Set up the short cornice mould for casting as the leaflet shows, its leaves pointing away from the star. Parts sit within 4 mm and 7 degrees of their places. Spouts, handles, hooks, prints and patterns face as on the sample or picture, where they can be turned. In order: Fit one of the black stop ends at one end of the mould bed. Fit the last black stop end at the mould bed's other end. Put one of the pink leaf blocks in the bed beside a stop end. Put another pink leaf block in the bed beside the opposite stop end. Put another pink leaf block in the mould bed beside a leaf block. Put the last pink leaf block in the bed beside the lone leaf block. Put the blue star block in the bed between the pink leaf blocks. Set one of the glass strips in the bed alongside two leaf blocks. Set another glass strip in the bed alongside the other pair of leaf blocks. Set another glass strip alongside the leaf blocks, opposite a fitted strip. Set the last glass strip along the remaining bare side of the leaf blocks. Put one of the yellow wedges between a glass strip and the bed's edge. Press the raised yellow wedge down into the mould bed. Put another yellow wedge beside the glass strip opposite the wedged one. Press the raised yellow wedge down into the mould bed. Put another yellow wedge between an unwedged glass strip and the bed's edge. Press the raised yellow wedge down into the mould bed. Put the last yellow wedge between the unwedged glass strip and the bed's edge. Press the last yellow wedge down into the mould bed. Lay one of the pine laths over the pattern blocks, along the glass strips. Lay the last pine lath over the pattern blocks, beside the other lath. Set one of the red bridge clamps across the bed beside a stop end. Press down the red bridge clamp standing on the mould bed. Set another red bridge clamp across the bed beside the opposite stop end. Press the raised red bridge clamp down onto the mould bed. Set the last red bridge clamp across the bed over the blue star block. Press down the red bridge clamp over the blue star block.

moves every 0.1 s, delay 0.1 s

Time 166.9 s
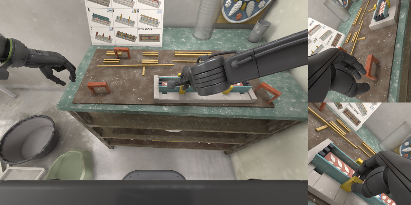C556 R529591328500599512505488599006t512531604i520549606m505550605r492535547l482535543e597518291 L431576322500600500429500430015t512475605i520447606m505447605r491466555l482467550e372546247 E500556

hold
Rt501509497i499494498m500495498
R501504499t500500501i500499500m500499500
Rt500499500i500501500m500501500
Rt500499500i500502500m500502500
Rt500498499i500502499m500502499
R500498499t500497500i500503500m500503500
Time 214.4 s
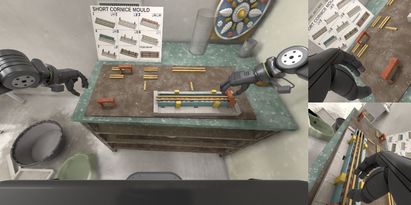C556 R579605330500600501405500531029t512518605i520560605m505560605r492534555l482534549e627546257 L432598329499600499473499404029t512481605i520440606m505440605r491466555l482467550e373546253 E500556

R486492485500521500500 L531535511501478500500e523493557
R486493485499521500500 L525533509501482499500e521499547
R486494485499521501500 L518528506501487499500e519504536
R487498486500519501500 L510518502
R489502487500516501500 L504508500501497500500
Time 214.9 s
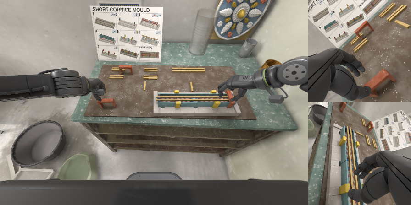C556 R572602323501600500420500560029t512518605i520560605m505560605r492534555l482534549e629549247 L444613334500600500503500400029t512481605i520440606m505440605r491466555l482467550e382545275 E500556

R493503491500510500500
hold
hold
hold
hold
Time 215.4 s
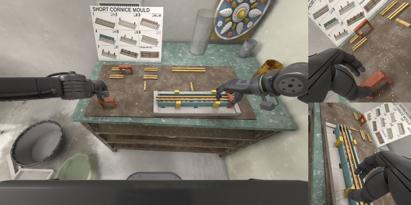C556 R570603320500600500430500571029t512518605i520560605m505560605r492534555l482534549e630550245 L446615334500600500505500400029t512481605i520440606m505440605r491466555l482467550e383545277 E500556

R499500499
hold
L499500499
L498500499
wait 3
L500507499
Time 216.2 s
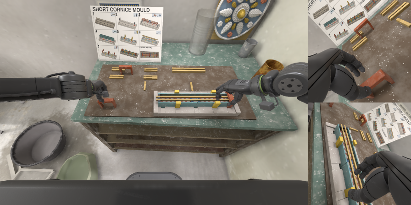C556 R570603320500600500430500571029t512518605i520560605m505560605r492534555l482534549e630550245 L445615334500600500505500400029t512481605i520440606m505440605r491466555l482467550e383545277 E500556

L500514499
L500519499
L500518499
L500512499
R500499499
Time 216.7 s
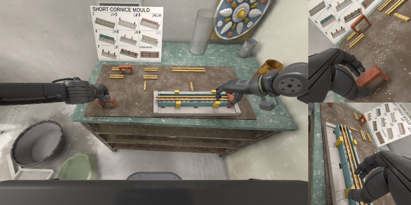C556 R570603320500600500430500571029t512518605i520560605m505560605r492534555l482534549e630550245 L445621334500600500505500400029t512481605i520440606m505440605r491466555l482467550e384548278 E500556

hold
hold
Lt500495500i500505500m500503500
Lt500493500i500507500m500505500
Li500507500m500505500
Lt500494500i500507500m500505500
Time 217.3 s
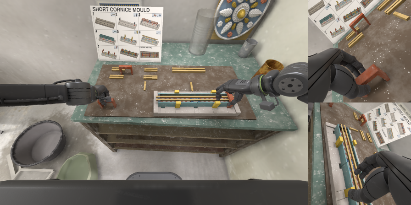C556 R570603320500600500430500571029t512518605i520560605m505560605r492534555l482534549e630550245 L445622334500600500505500400020t512477605i520445606m505444605r491466555l482467550e384549278 E500556

Lt500495500i500507500m500505500
Lt500499499i500502499m500505500
Lt501496499i499504499m500501500
Lt501488496i499507497m500503498l501500499
Lt502480494i498510497m500505497r500500497l501500498
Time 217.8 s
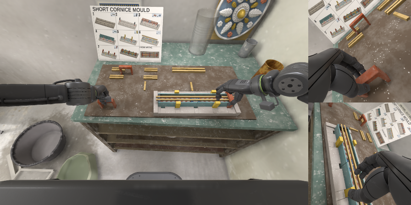C556 R570603320500600500430500571029t512518605i520560605m505560605r492534555l482534549e630550245 L445622334500600500505500400015t512476605i520449606m505448606r491466555l482467550e384548278 E500556

Lt503477492i498512496m499508496
L500498499m499509496l501500498
L502489499500501500500t503479492r500500498l501500498
L505481499500503500500r500500498
L514479500500510500500r500500498l500500498
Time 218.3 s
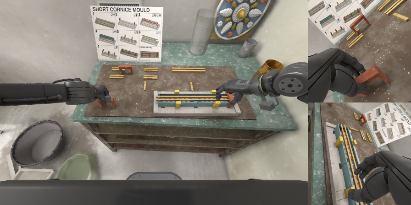C556 R570603320500600500430500571029t512518605i520560605m505560605r492534555l482534549e630550245 L446620334500600500504500400012t512473605i521449606m505447605r491466552l483467547e384548278 E500556

L522483500500516500500e507488508
L529487501500521500500r500500498l500500498
L531490501500522500500
L531492501500522500500
L531492501500522499500t504480493r500499498l500499499
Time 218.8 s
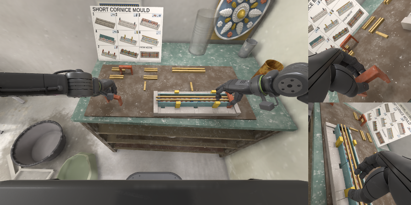C556 R570603320500600500430500571029t512518605i520560605m505560605r492534555l482534549e630550245 L456614334499600500478500402012t512473605i521449606m505447605r492466549l482467545e386544281 E500556

L531492500500523499500
L531492500500523499500
L531492501500522500500e516487516
L531493501500522500500e518487517
L531492501500522500500e520486517
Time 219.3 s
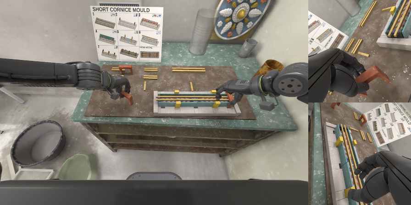C556 R570603320500600500430500571029t512518605i520560605m505560605r492534555l482534549e630550245 L471611335499600500446500416012t512473605i521449606m505448605r492465548l482466544e392540288 E500556

L531493500500522499500e520487516
L531492501500522499500e522485516
L531492500500523499500
L531492501500523500500
L531493501500522500500
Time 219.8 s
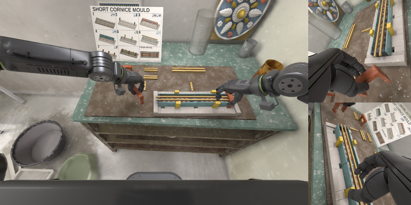C556 R570603320500600500430500571029t512518605i520560605m505560605r492534555l482534549e630550245 L484608336500600500421500439012t512473605i521449606m505448605r492465548l482466544e402533295 E500556

L531493501500522500500
L531493500501522499500
L531492500501523499500
L530493500500523499500
L530494500500523500500e523516515
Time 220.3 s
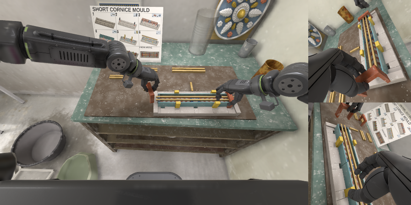C556 R570603320500600500430500571029t512518605i520560605m505560605r492534555l482534549e630550245 L498605336499600500405499469012t512473605i521449606m505448605r492465548l482466544e412533302 E500556

L530496500500522500500
L527501500500520499500
L522505500500516499500
L513505499500510499500
hold
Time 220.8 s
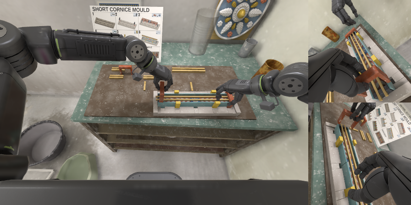C556 R569603320500600500430500571029t512518605i520560605m505560605r492534555l482534549e630550244 L510604337500600500400500498012t512473605i521449606m505448605r492465548l482466544e422541308 E500556

Li497513495r500499499l500499499
hold
hold
L499504500500496499500
L499507501499492498500
L499507500499493498500
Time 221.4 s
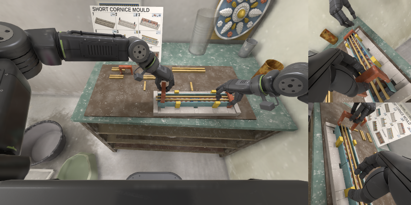C556 R569603320500600500430500571029t512518605i520560605m505560605r492534555l482534549e630550244 L511605337500600500400500500012t512473605i520449606m505448605r492464547l482465543e423542308 E500556

L499504500
L499502499
L499501499
hold
hold
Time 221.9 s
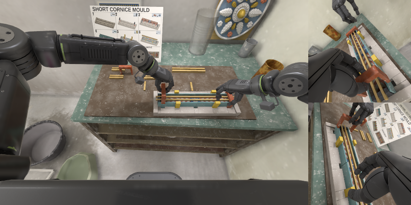C556 R569603320500600500430500571029t512518605i520560605m505560605r492534555l482534549e630550244 L512607337502600499400502493012t512473605i520449606m505448605r492464547l482465543e423543308 E500556

hold
L499500499
L499501499
L499505499
L499509498
L499512498
L500513499
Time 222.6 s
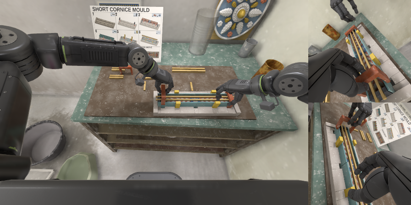C556 R569603320500600500430500571029t512518605i520560605m505560605r492534555l482534549e630550244 L511609337502600499400502493012t512473605i520449606m505448605r492464547l482465543e423544308 E500556

L500513499
L499512499e505503502
L499508499e503500501
Le503500501
hold
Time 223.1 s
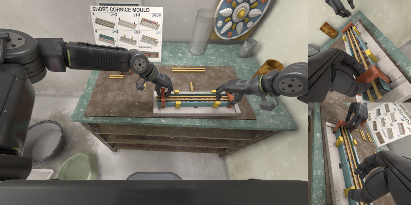C556 R569603320500600500430500571029t512518605i520560605m505560605r492534555l482534549e630550244 L511615337502600499400502493012t512473605i520449606m505448605r492464547l482465543e424546309 E500556

hold
hold
L499501499
L499504499
L500508499
L500509499
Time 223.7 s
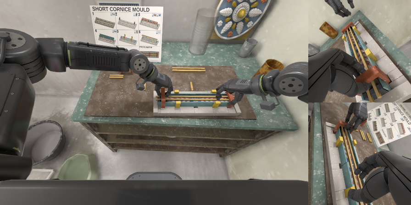C556 R569603320500600500430500571029t512518605i520560605m505560605r492534555l482534549e630550244 L511616337502600499400502493012t512473605i520449606m505448605r492464547l482465543e424546309 E500556

L499507499
hold
hold
L499503499
L499503499500501501500
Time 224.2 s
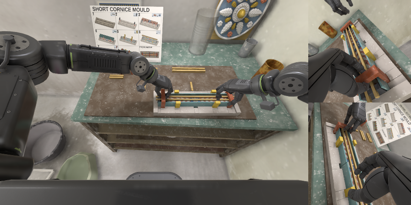C556 R570603320500600500430500571029t512518605i520560605m505560605r492534555l482534549e630550245 L512617337502600499400502493012t512473605i520449606m505448605r492464547l482465543e425548309 E500556

hold
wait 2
Lt502484495i498509497m500506498
L498503499t501495499i499503499m500502499
Lt500501500i500499500m500499500
Lt500501500i500499500m500499500
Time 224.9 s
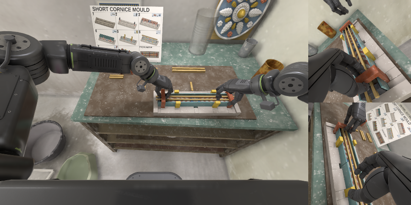C556 R569603320500600500430500571029t512518605i520560605m505560605r492534555l482534549e630550245 L512618337501600499400501494014t512474605i520449606m505448605r492464547l482465543e425548310 E500556

L499502499t500502500i500498500m500498500
L499499499t500502500i500498500m500498500
L499493499t500505500i500493500m500494500r500501501l500500501
L499486499t501506499i500493499m500493500r500502503l501502502
L499483499m500496500r500501505l500501504
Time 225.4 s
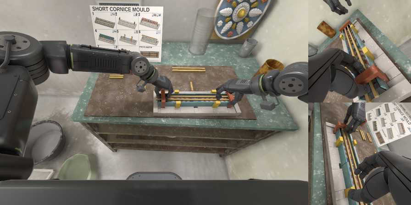C556 R569603320500600500430500571029t512518605i520560605m505560605r492534555l482534549e630550244 L512617337501600499400501494023t512478605i520443606m505443605r492465547l482465543e425548309 E500556

L500484499r500501504
L505489499t500501500l500500502
L510495499r500500502l500500502
L513499500r500500502l500500502
L512501500
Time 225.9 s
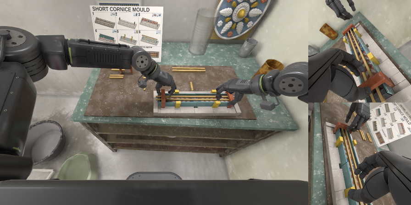C556 R570603320500600500430500571029t512518605i520560605m505560605r492534555l482534549e630550244 L514612337501600499400501494030t513482604i520440605m505440605r492466553l482467547e425545309 E500556

L508505499r500500502l500500501
L503510499r500500502l501501502
L500514499
L499516499
L499514500t499499500
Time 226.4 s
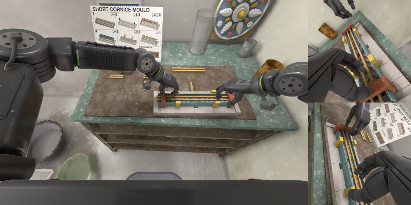C556 R569603320500600500430500571029t512518605i520560605m505560605r492534555l482534549e630550245 L517615337501600499400501494030t513482604i520440605m505440605r492466555l482468550e429547311 E500556

hold
L498509499500500499500t500498501
hold
hold
R505499509 L499499499t500498501e500497500
R511499518 L498490500500499499500
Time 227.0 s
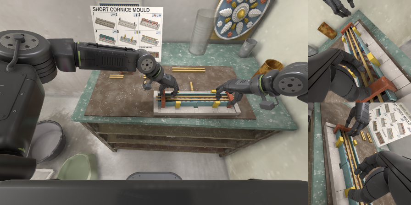C556 R570603321500600500430500571029t512518605i520560605m505560605r492534555l482534549e630550246 L517616338500600499400500494030t513482604i520440605m505440605r492466556l482468550e429548311 E500556

R520498530 L492482506500494499500
R527497538 L484478513501489499500
R534495541500501500500 L476484519501483499500t500501499
R539495539 L471492524500480499500
R546495526 L469497528500478500500
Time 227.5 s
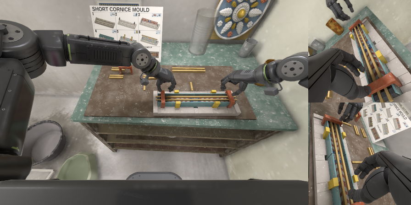C556 R579602333500600500430500571029t512518605i520560605m505560605r492534555l482534549e628547252 L512610341501600500402501483028t512481605i520440605m505440605r492466556l482468550e425542309 E500556

R550495510 L469499529500477500500e492485495
R547495485 L469500529500476500500
R540495466 L468500528501476501500
R533498455 L468500528501477501500
R528501454 L468500528501477501500e494498497
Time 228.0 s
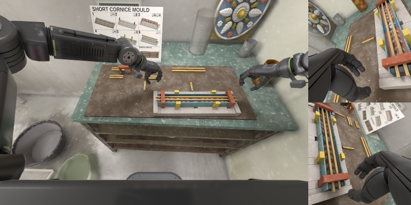C557 R599601335500600500430500571029t512518605i520560605m505560605r492534555l482534549e629549247 L499610354501600499414501450029t512482604i520440605m505440605r492466556l482468550e421536306 E500556

R521506463 L468500529500477500500e493504498
R514509474 L468501529500477500500e491509498
R506508485 L468501530500476500500e495506499
L468501530501476501500e499503500
L468501529501476501500e500505501
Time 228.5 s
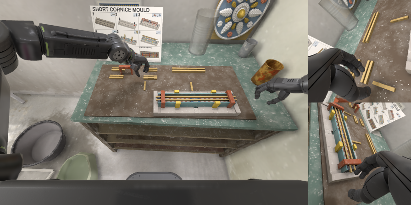C556 R608603321500600500430500572029t512518605i520560605m505560605r492534555l482534549e630555232 L485610368501600500437501423029t512482604i520440605m505440605r492466556l482468550e418536305 E500556

L469500529501477501500e500510502
R499499499 L468501529500477500500e500512502
L468501529500477500500
L468502529500477501500
L470504528501477501500
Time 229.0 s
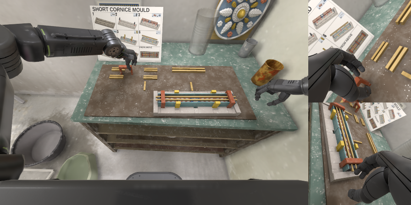C556 R608604320500600500430500571029t512518605i520560605m505560605r492534555l482534549e630555231 L472611381501600500468500405029t512482604i520440605m505440605r492466556l482468550e418540306 E500556

L474508524501480501500
L480511518501485501500
L487509510500491500500
L494505504500496500500
hold
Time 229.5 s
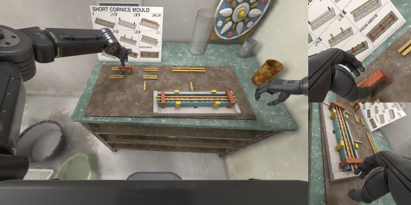C556 R608604320500600500430500571029t512518605i520560605m505560605r492534555l482534549e630555231 L461615391500600500495500400029t512482604i520440605m505440605r492466556l482468550e422544308 E500556

hold
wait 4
R498499499
hold
hold
hold
